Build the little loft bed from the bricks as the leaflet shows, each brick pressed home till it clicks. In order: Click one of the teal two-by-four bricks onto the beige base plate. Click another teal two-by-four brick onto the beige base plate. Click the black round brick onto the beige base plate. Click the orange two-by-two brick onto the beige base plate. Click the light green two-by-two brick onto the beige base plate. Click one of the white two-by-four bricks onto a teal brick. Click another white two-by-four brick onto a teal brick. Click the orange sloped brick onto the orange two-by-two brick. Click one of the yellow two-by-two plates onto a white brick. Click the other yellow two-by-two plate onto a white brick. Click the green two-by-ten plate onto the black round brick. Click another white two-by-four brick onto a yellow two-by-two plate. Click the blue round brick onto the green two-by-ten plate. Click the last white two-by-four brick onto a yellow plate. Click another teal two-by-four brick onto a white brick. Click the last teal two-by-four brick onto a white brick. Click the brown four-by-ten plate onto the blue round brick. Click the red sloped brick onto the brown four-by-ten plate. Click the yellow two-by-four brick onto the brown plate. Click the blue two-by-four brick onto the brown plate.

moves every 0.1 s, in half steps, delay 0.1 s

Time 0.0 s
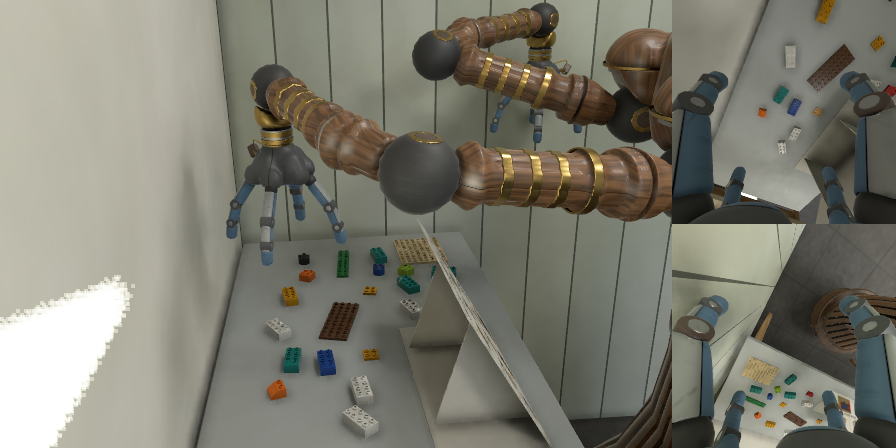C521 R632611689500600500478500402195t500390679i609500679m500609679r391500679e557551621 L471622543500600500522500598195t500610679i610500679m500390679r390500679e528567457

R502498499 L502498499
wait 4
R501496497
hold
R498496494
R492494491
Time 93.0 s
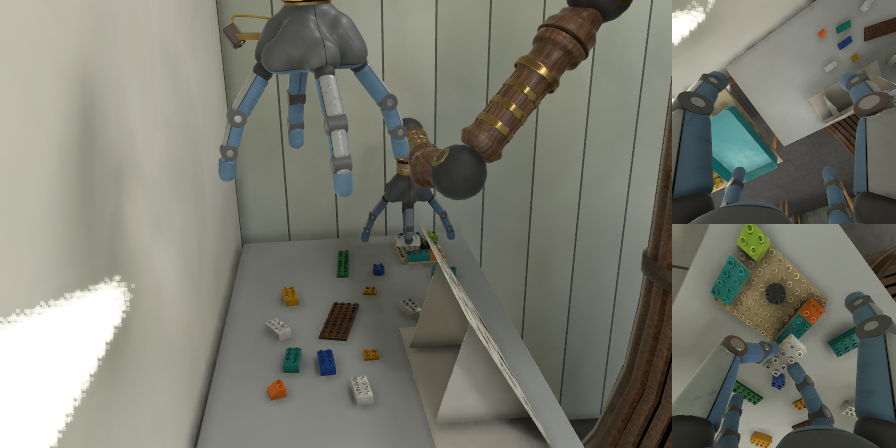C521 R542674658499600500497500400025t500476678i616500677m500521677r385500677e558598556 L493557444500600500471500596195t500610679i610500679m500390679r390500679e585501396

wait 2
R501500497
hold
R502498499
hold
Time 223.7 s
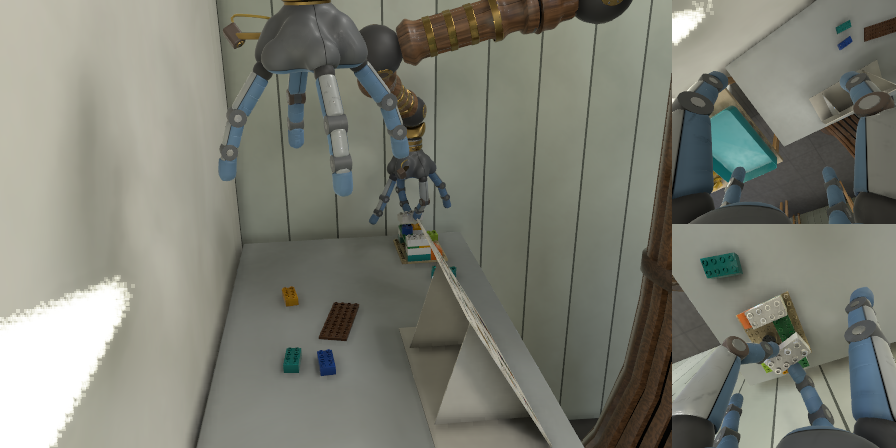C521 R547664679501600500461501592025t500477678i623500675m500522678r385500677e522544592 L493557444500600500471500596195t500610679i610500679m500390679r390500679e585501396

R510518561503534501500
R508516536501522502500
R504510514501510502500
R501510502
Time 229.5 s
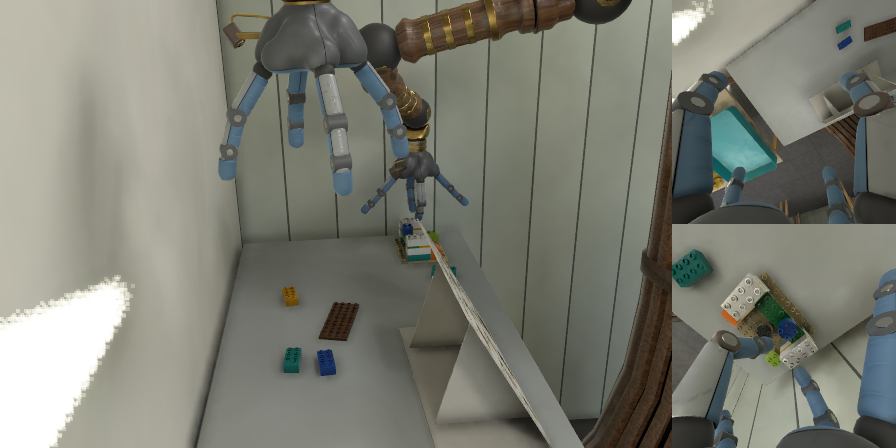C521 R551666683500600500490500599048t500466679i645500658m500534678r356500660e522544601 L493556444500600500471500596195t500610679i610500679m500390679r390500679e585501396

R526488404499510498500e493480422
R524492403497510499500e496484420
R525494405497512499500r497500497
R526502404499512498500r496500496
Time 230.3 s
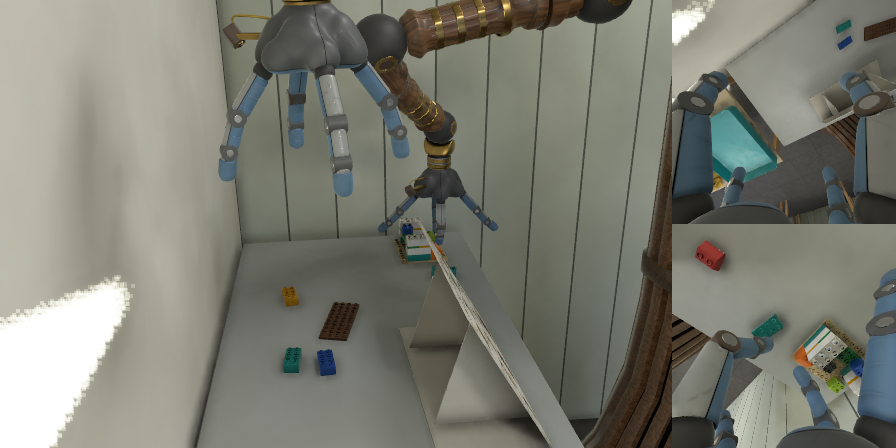C521 R561669642500600500506500600048t500466679i645500658m500534678r357500660e522537570 L493557444500600500471500596195t500610679i610500679m500390679r390500679e585501396

R513546466500504500500e510526478
R508534483e506520489
R504520494e504512498
R501510497e502504499
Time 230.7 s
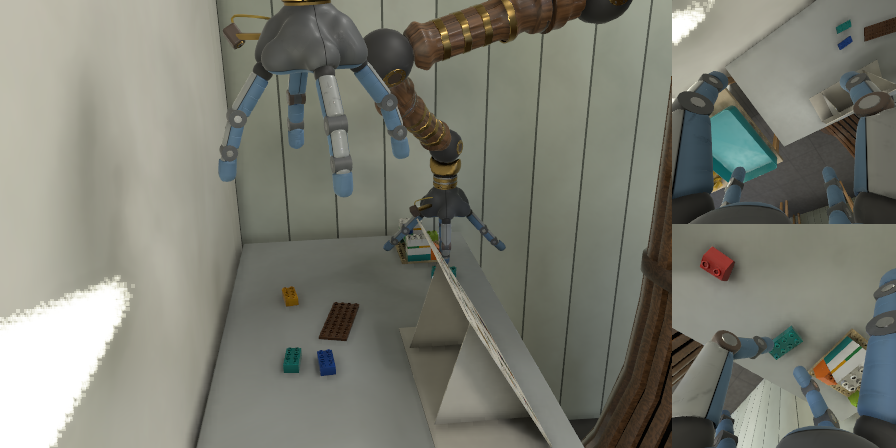C521 R563678635501600500509500600048t500466679i645500658m500534678r357500660e524543564 L493557444500600500471500596195t500610679i610500679m500390679r390500679e585501396

R502506499e501502502
Re501502502
R503500501500502500500
hold
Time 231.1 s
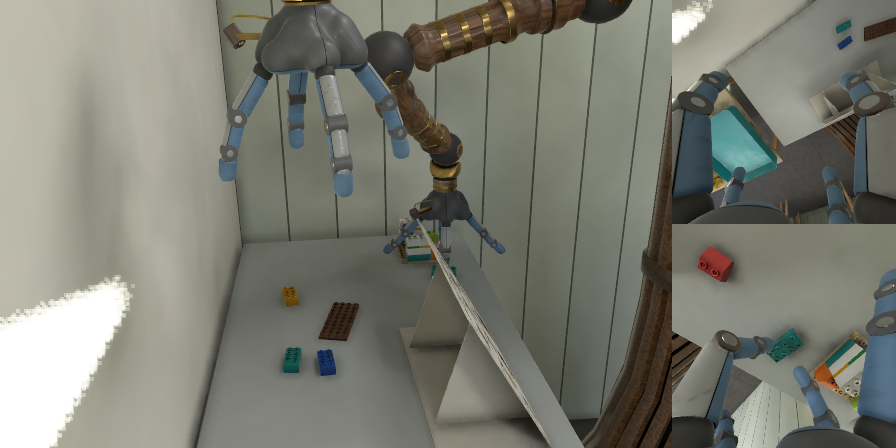C521 R563679635500600500509500600048t500466679i645500658m500534678r357500660e524544564 L493557444500600500471500596195t500610679i610500679m500390679r390500679e585501396

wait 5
R503500501
hold
hold
hold
R502504499
R500512500
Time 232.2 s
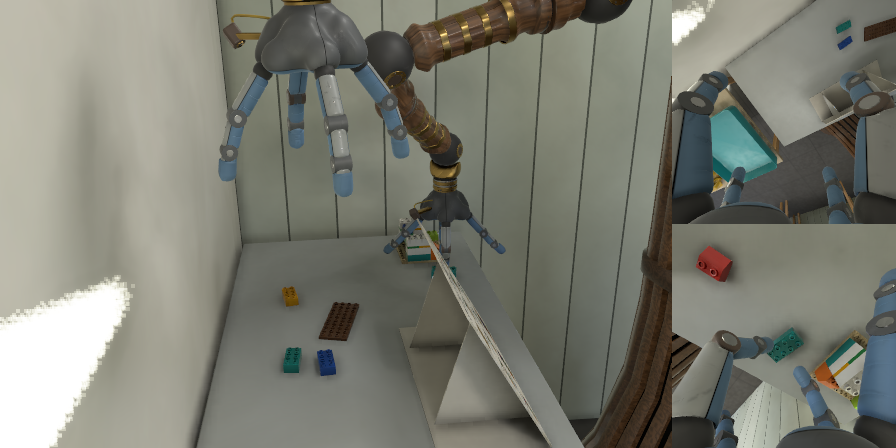C521 R563679635501600500510500600048t500466679i645500658m500534678r357500660e524544565 L493557444500600500471500596195t500610679i610500679m500390679r390500679e585501396

R501520502
R503524501
R503524501
R502524499
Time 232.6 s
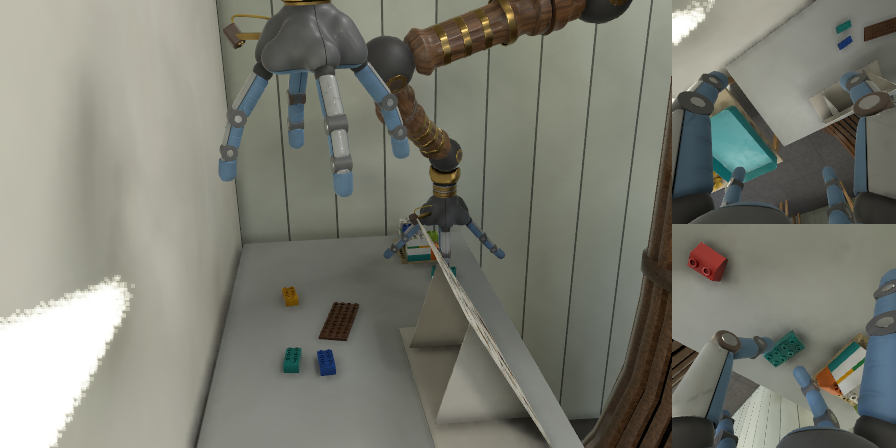C521 R563683635501600500510500600048t500466679i645500658m500534678r357500660e525547565 L493557444500600500471500596195t500610679i610500679m500390679r390500679e585501396

R502518499
R502510499
R502504499
hold
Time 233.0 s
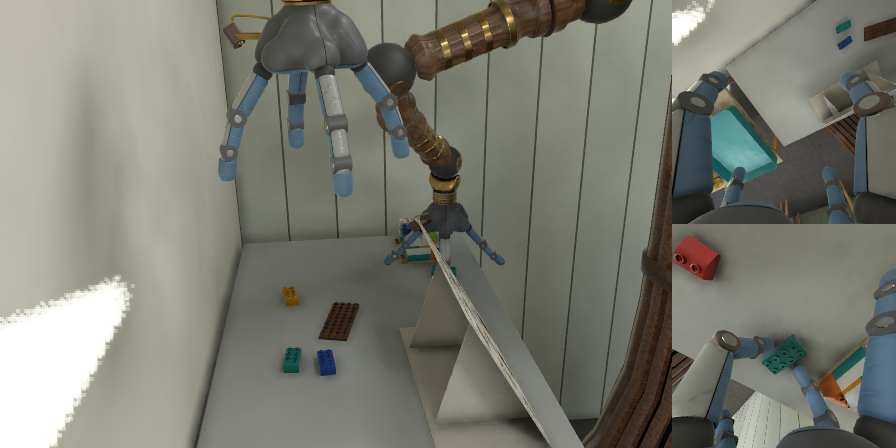C521 R563687635501600500510500600048t500466679i645500658m500534678r357500660e525550566 L493557444500600500471500596195t500610679i610500679m500390679r390500679e585501396

hold
R500500500t500502500m500498500r497500497
Rt500504500m500496500
R503500501t500504500
Rt500504500m500496500
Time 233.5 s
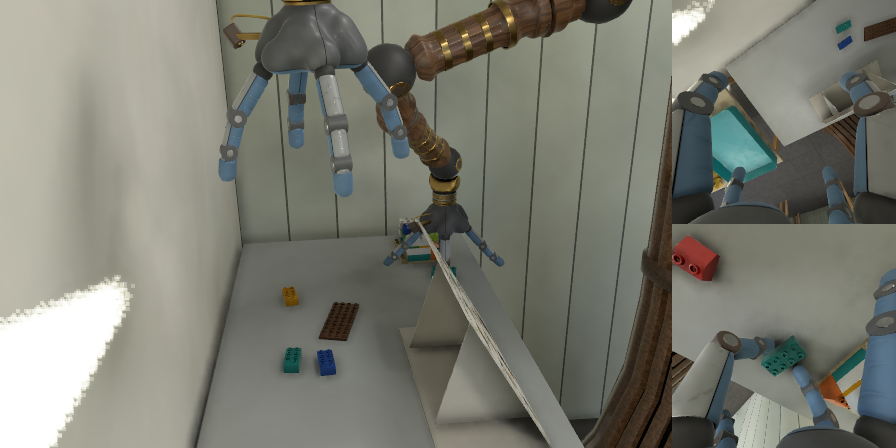C521 R563688635501600500510500600044t500468679i645500658m500532678r358500661e525550566 L493557444500600500471500596195t500610679i610500679m500390679r390500679e585501396

Rt500504500m500496500
Rt500504500m500496500
Rt500504500m500496500
Rt500504500m500496500
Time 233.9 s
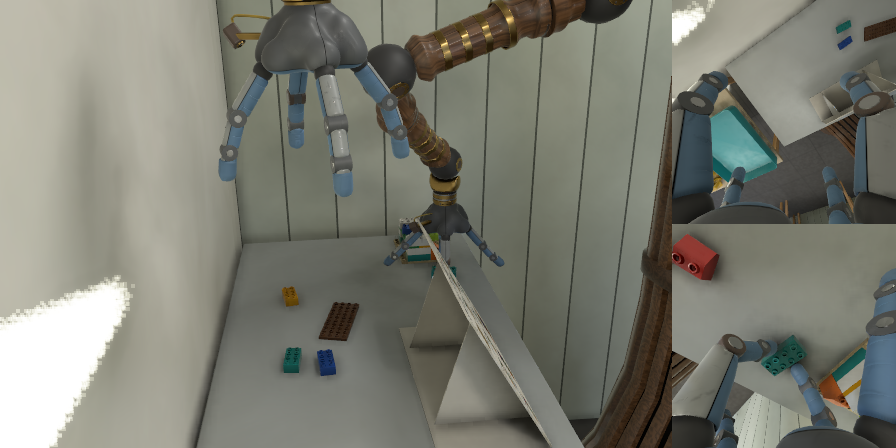C521 R563688635501600500510500600034t500473679i645500658m500527679r358500661e525550566 L493557444500600500471500596195t500610679i610500679m500390679r390500679e585501396

Rt500504500m500496500
Rt500501500m500499500e502502495
R502492499t500507496i499500501m500489494r498500498
R502484499t500515491i495500504m500478487r502500501
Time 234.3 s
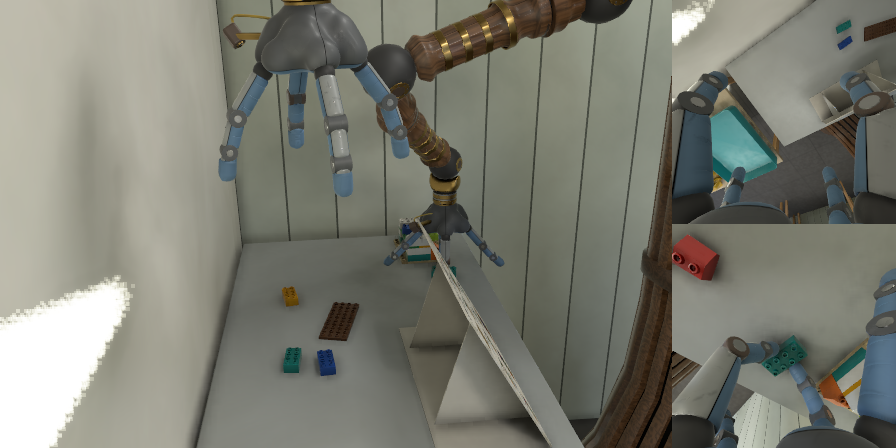C521 R563688635501600500510500600029t500476679i645500658m500525679r358500661e526551566 L493557444500600500471500596195t500610679i610500679m500390679r390500679e585501396

R502470499t500520488i491500507m500471482r505500504
R503458501i492500506r506500505
R500452509i492500506m499472483r505500503
R498450519500498500500i492500506r504500502e492468502
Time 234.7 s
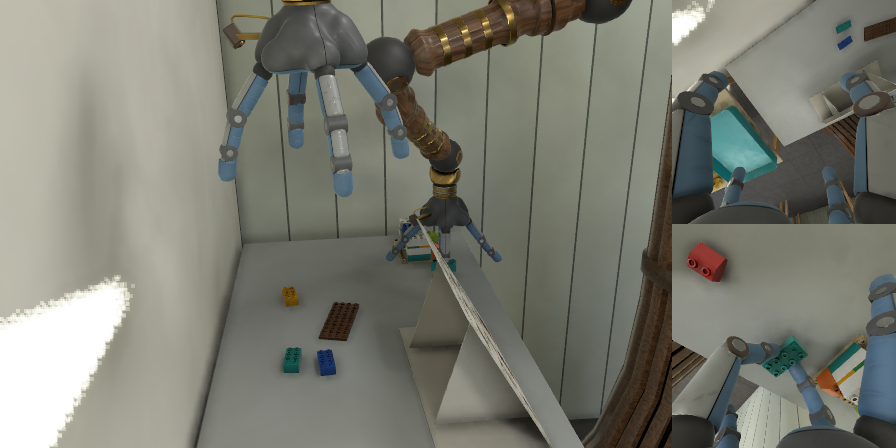C521 R563682635500600500510500600025t500478678i638500664m501523678r366500667e525546565 L493557444500600500471500596195t500610679i610500679m500390679r390500679e585501396

R492442539500494500500i492500505r504500502e490466518
R484436560500492500500i492500505r508500505e487462534
R479442578498490501500i492500505r508500505e487470548
R476456588500490500500i492500505r508500504
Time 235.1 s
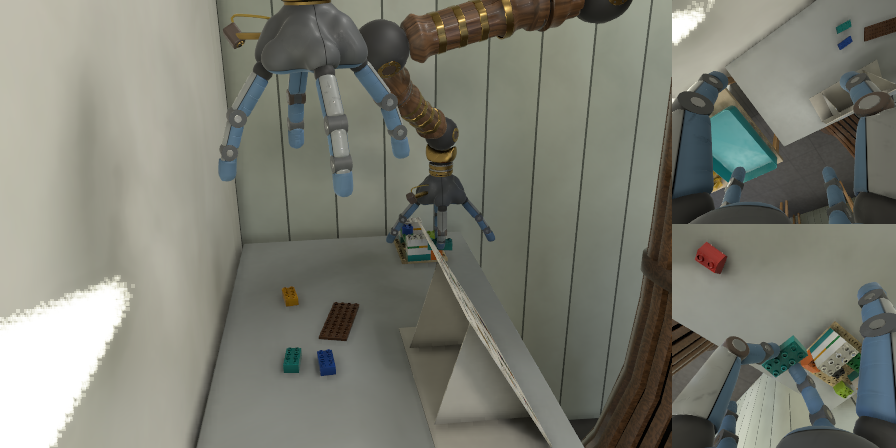C521 R561669643500600500506500600025t500478678i628500671m500523678r372500671e522538569 L493556443500600500471500596195t500610679i610500679m500390679r390500679e585501396

R476472592500490500500
R476486597500490500500i497500501r503500501
R477498599500488500500r505500502
R474504598500488500500e504524566
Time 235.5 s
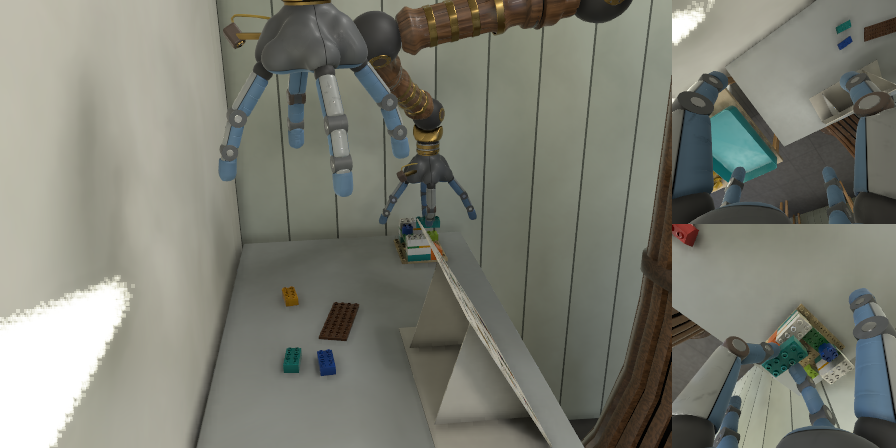C521 R555663664501600500498500600025t500478678i620500676m500523678r380500675e520537584 L493557444500600500471500596195t500610679i610500679m500390679r390500679e585501396

R474508598501490502500i497500501e508528565
R476512592503490501500
R482512572503492501500i496500501
R489512549
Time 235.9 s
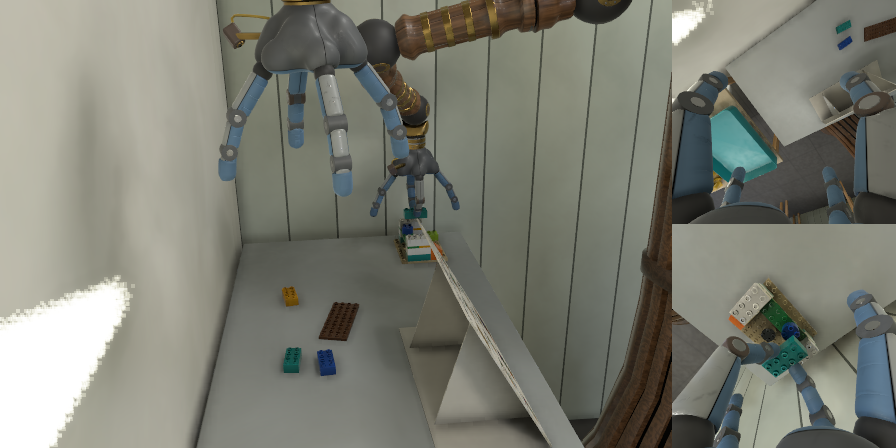C521 R549665685501600499489501599025t500478678i618500676m500523678r384500677e522542601 L493556444500600500471500596195t500610679i610500679m500390679r390500679e585501396

R496508524501498502500
R499506507
hold
R502500499503500501500
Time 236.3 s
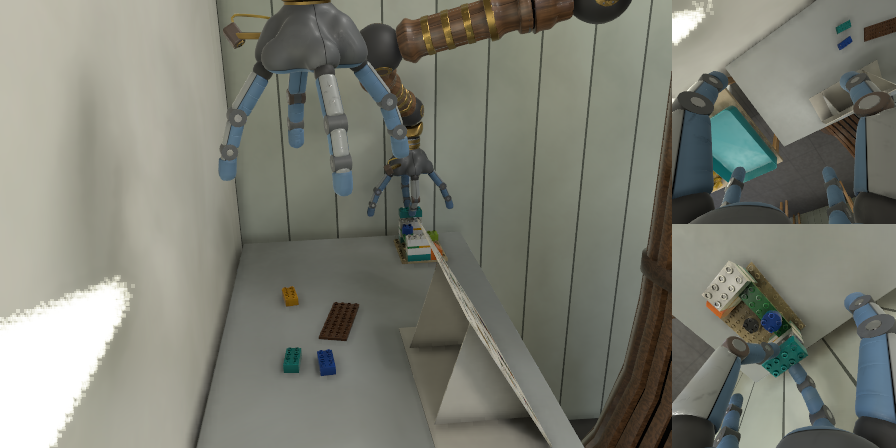C521 R547667693501600499487501599025t500478678i615500677m500523678r384500677e524544607 L493556444500600500471500596195t500610679i610500679m500390679r390500679e585501395

R504500498
R504500498
hold
hold
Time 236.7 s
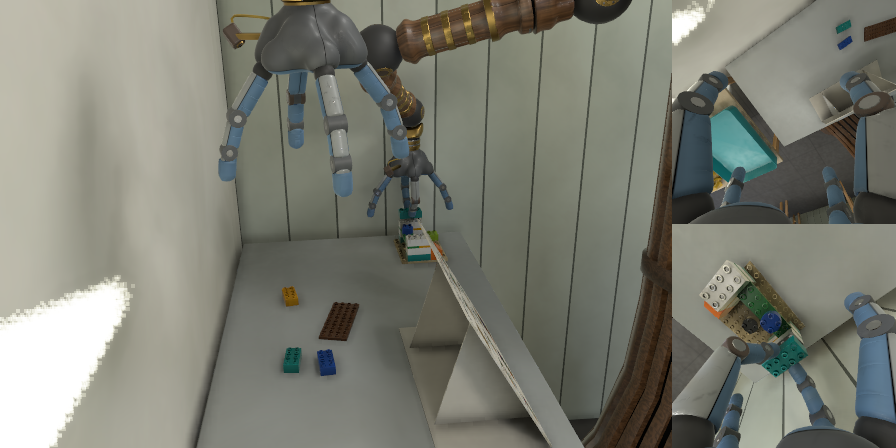C521 R547668693501600500487500599025t500478678i615500677m500523678r384500677e524545606 L493557444500600500471500596195t500610679i610500679m500390679r390500679e585501396

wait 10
R503500497
R505502496
R505504496
R503504497
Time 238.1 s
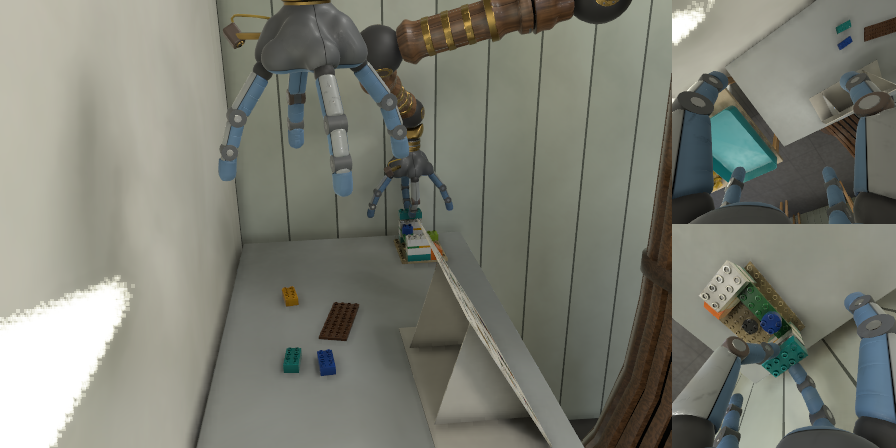C521 R547668692500600500487500599025t500478678i615500677m500523678r384500677e524545606 L493557444500600500471500596195t500610679i610500679m500390679r390500679e585501396

R502504499
R502504499
R502502499
R502500499
